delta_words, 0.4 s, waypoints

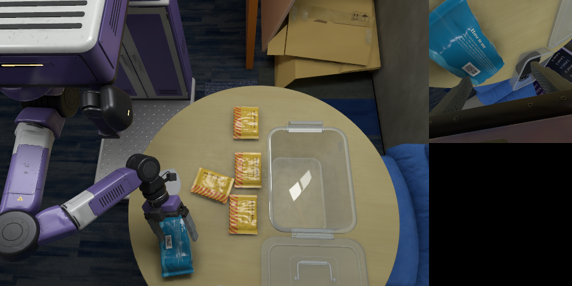R -178 1088 134, 28 72 -63, 92 -39 -3, 110. Camera 1209, -5 92 38, 100 6 0

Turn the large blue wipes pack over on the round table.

R left 27 down 13 away 20 tipnear 8 ccw 8 tipleft 22 open 1
